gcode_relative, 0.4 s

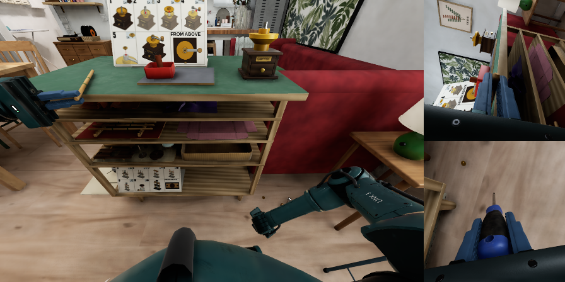R 343 -307 259, 30 -36 -88, -92 -36 -16, 32. L 517 271 859, 17 -99 1, 0 -1 -100, 9. Base. Head -10 40. Camera 113 -15 1007, 75 -13 -64, -17 -98 0

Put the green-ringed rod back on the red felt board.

T1 G91 G1 X0.0 Y0.0 Z0.0 A0.0 B0.0 C0.0 S0.0
T2 G91 G1 X-9.7 Y-0.4 Z17.7 A0.1 B0.1 C6.6 S0.0
